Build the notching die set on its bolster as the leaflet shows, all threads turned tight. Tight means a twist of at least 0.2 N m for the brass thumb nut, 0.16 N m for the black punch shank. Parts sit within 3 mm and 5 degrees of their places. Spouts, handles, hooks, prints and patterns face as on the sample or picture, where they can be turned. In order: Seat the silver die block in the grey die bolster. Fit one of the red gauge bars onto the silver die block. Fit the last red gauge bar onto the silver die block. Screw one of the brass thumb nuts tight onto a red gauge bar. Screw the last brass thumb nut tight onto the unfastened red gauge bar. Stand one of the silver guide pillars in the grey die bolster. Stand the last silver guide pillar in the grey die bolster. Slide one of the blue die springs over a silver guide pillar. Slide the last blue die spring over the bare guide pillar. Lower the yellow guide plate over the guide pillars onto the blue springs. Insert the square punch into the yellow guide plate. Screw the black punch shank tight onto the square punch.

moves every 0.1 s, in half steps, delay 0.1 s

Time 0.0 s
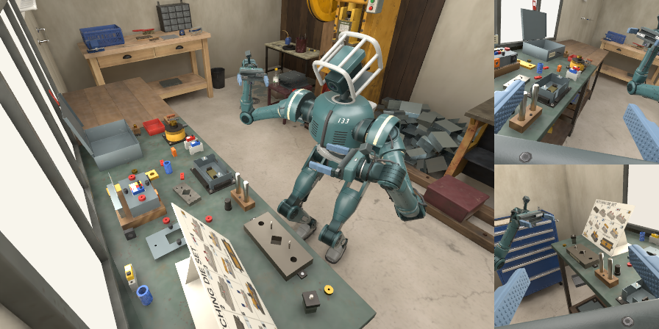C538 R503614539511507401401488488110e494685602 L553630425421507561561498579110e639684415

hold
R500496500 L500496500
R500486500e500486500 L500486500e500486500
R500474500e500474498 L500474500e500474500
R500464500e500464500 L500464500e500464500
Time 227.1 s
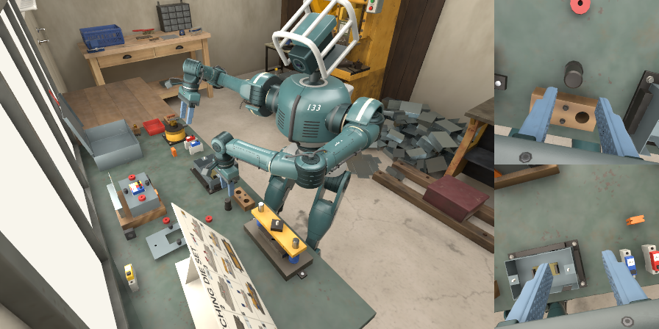C538 R429638502475595482443500583056e456618578 L475677433500600500443500582043e539622395

L498526490500498500500
L496536491
L497542492
L499542496
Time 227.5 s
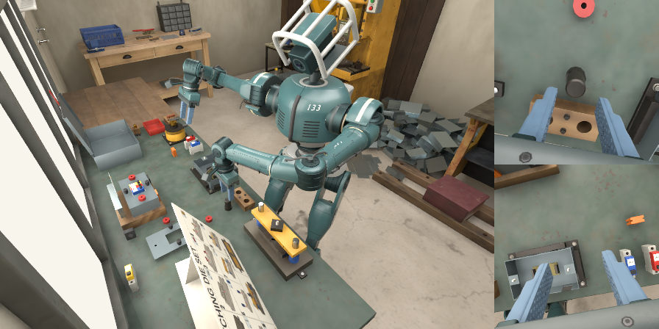C538 R429637502475595482443500582056e456618578 L474683431500600500442500581043e539625395

L500538498
L500532500
L500524500
L500514500
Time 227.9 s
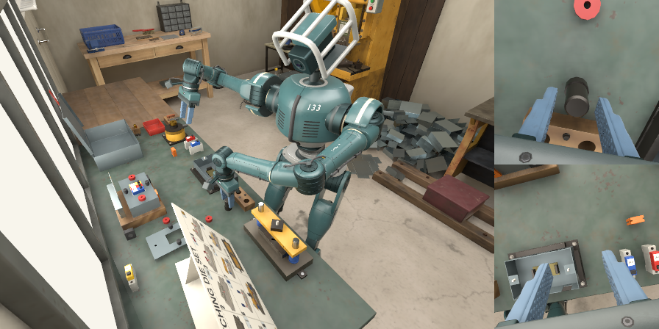C538 R429637502475595482443500582056e456618578 L474691430500600500442500582043e540629396

L500508500
hold
hold
hold
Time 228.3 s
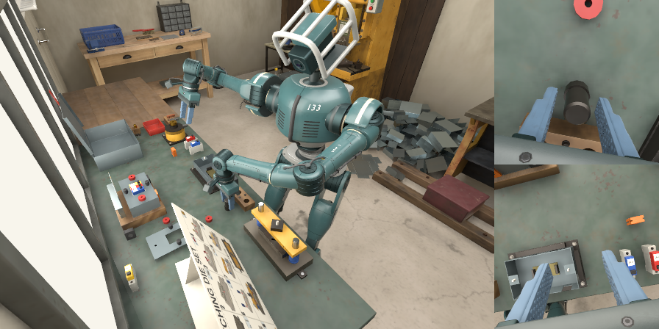C538 R429637502475595482443500582056e456618578 L474693430500600500442500582043e540630396

L500498500500500500460
L500500500500500500460
L500500500500500500460
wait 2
L500500500500500500461
hold
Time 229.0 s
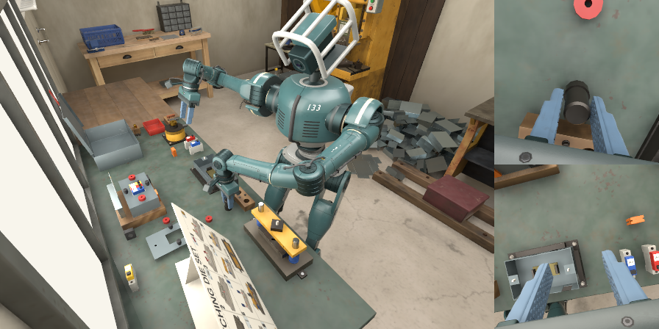C538 R429637502475595482443500582056e456618578 L474693430500600500442500582026e540630396

hold
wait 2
L500492500
L500480500
L500460500
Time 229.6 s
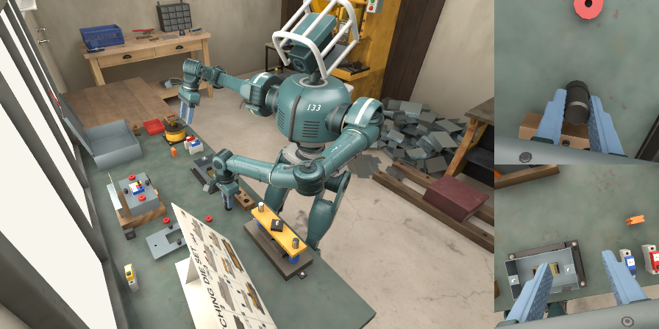C538 R429638502475595482443500582056e456618578 L474693430500600500442500582024e540630396

L502442498
L505426493
L510418490
L515418483
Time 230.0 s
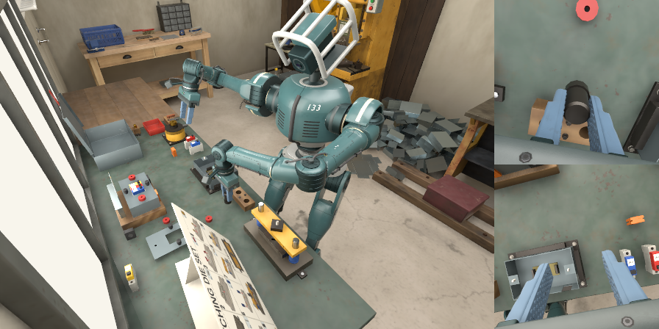C538 R429638502475595482443500582056e456618578 L475681430500600500442500582024e540624394

L522422476
L532428466
L543434456
L555446443500502498500
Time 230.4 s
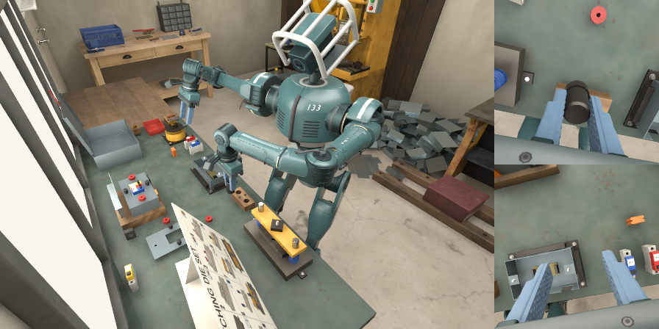C538 R429638502475595482443500582056e456618578 L480664425499600500442500582024e545615389

L565460433
L570472428
L572480426
L572486428
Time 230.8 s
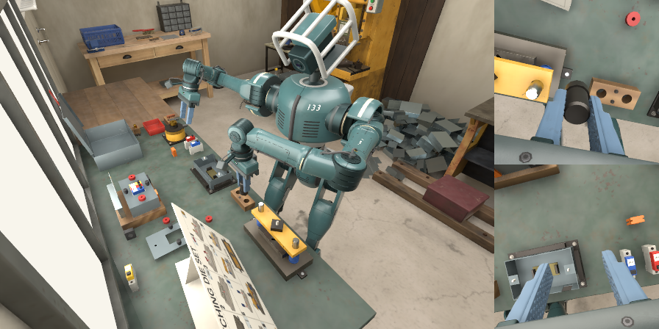C538 R429638502475595482443500582056e456618578 L493654411500600500443500582024e560611379

L572488428500502500500
L572494428
L567502431
L551518448
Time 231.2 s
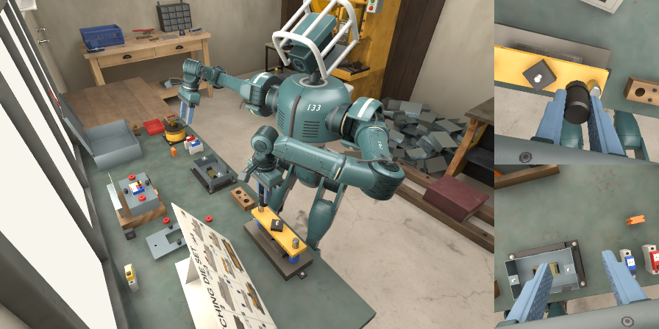C538 R429637502475595482443500582056e456618578 L510652395499600500444499583024e579612372

L534530465
L517530483
L505522495
L500510500
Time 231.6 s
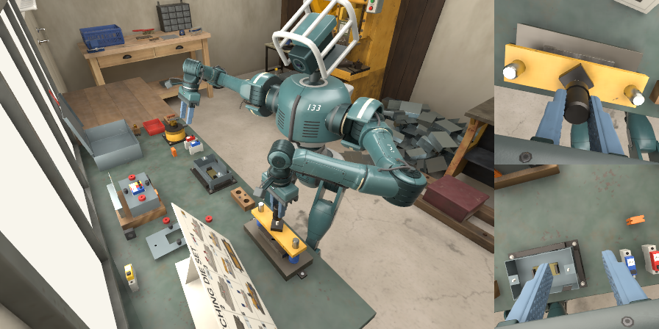C538 R429637502475595482443500583056e456618578 L518657386500600500444499583024e590615370

hold
hold
hold
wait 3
L498504502
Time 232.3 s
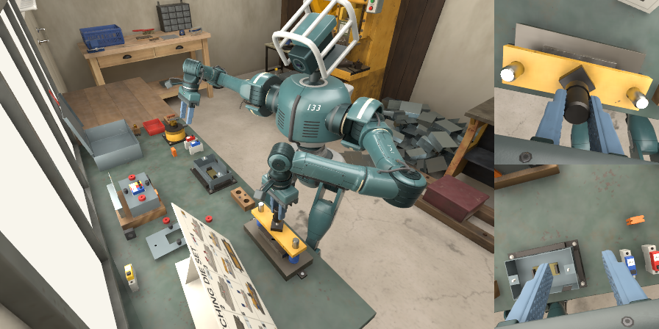C538 R429637502475595482443500582056e456618578 L518659386500600500444500583024e590616370

L501508504
L501512504
L500512502
L500512500
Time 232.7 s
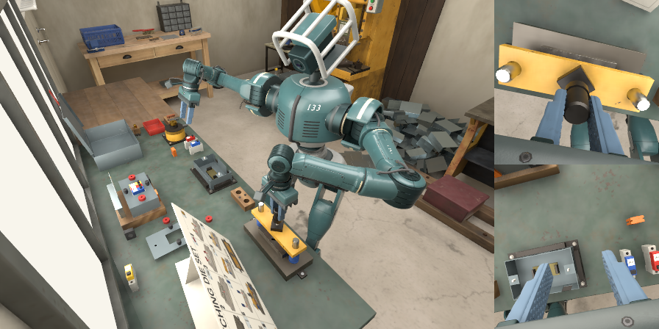C538 R429637502475595482443500582056e456618578 L518661387500600500444500583024e590616370

L500510500
L500510500
L500510500
L500504500
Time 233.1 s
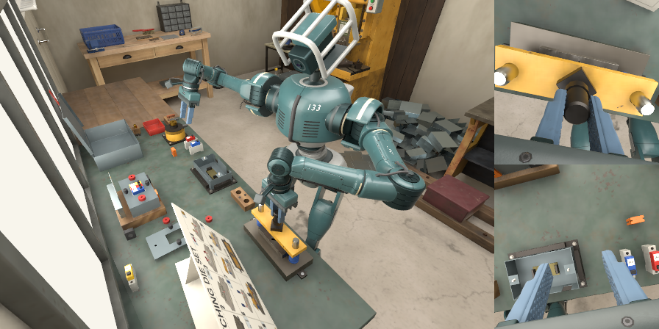C538 R429637502475595482443500582056e456618578 L518663387500600500444500583024e590618370

hold
hold
L500502500500542498500e498492498
Re500500500 L500502500500586500500
L500502500502600500500
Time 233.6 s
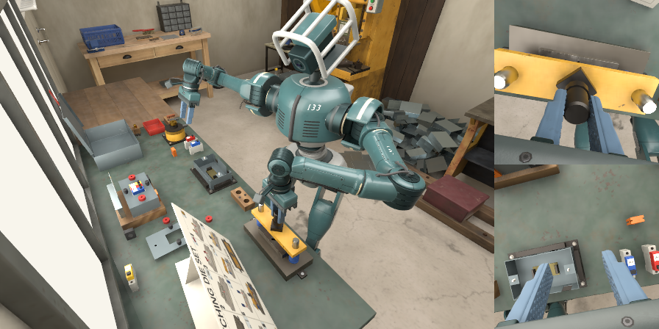C538 R429637502475595482444500583056e456617578 L518663387500600500455500589024e590617370

L500502500502600500500
L500502500500600500500
L500502500500600500500
L500500500502600500500e498494500
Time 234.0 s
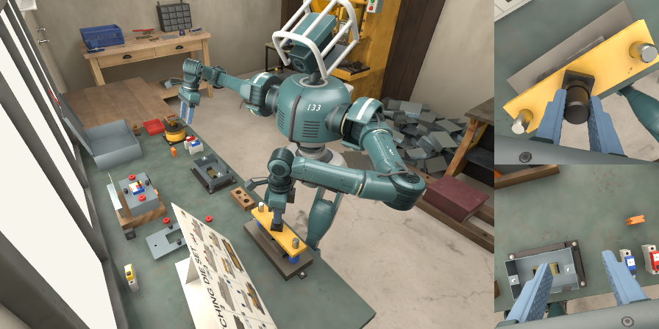C538 R429637502475595482443500582056e456618578 L518663387500600500529500596024e590618370

L500500500500600500500
L500500500500602500500
L498500500500600500500
L498500500500600500500
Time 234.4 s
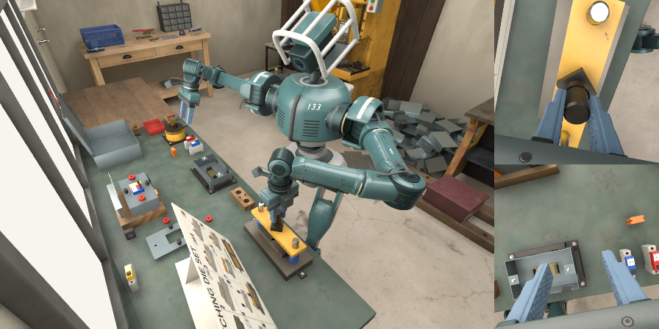C538 R429638502475595482443500582056e456617578 L518663387500600500587500549024e590617370

L498500500500600500500
L498500500500600500500
L498500500500602500500
L498500500502602500500
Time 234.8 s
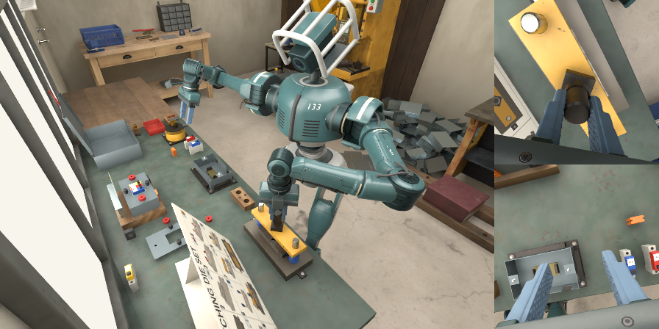C538 R429637502475595482443500582056e456617578 L518663387500600500597500476024e590618370

L498500500502600500500
L498500502500600500500e498496500
Re500504498 L500500502500600500500
L500500500502600500500
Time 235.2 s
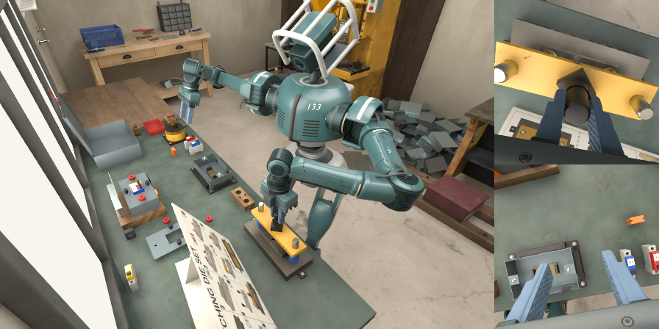C538 R429637502475595482443500582056e456617578 L518663387501600500553499415024e590618370

L498498500502594500500
L498498500500558500500e498496500
L500500502500520502500
hold
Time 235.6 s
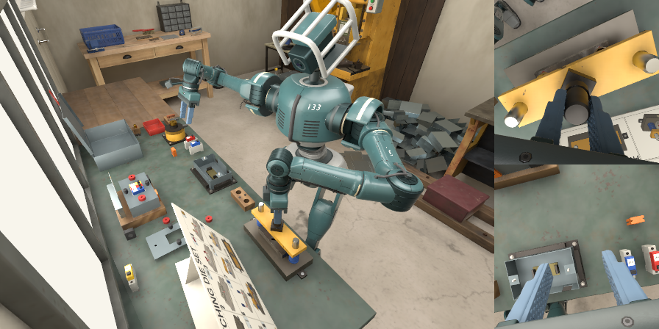C538 R429637501475595482443500582056e456618578 L518664387501600500493500400024e589619370

L498498500
hold
L498500500500500500510
L500500500500492500509
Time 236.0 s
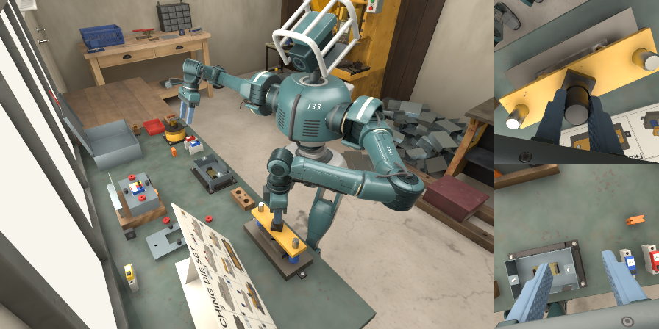C538 R429637502475595482443500582056e456617578 L518664387500600500492500400024e590618370

L500500500500478500500
L500500500500444500500
L500500500500410500500
L500500500500394500500e500496500
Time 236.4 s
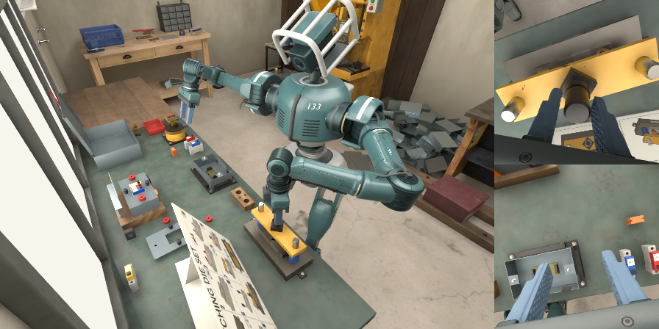C538 R429637502475595482443500583056e456617578 L518664387500600500513500401033e589619370

Re499504496 L500500500500392500500
L502500500500392500500
L502500500500392500500
L500500500500390500500e500492500
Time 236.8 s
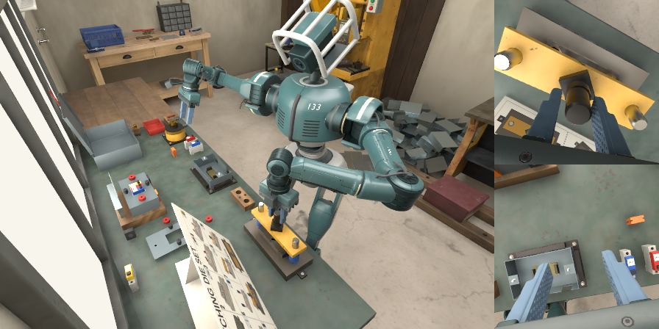C538 R429638502475595482443500582056e456618578 L518664387500600500581500441033e590618370

L500500500500390500500
L500500500500392500500
L500502500500392500500
L500500500500392498500
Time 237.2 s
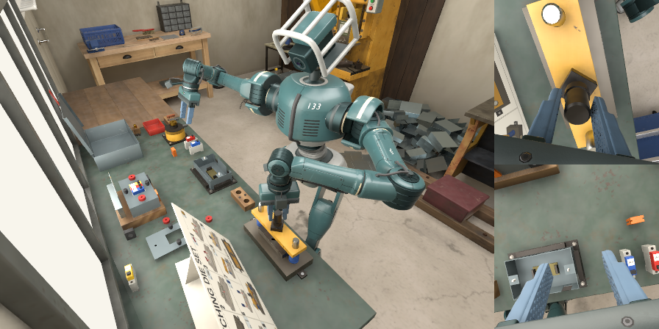C538 R429637502475595482443500583056e456617578 L518663387500600500598500520033e590618370

L500500500500392498500
L500500500498390500500
L500500500498390500500
L500500500500392500500e502490498
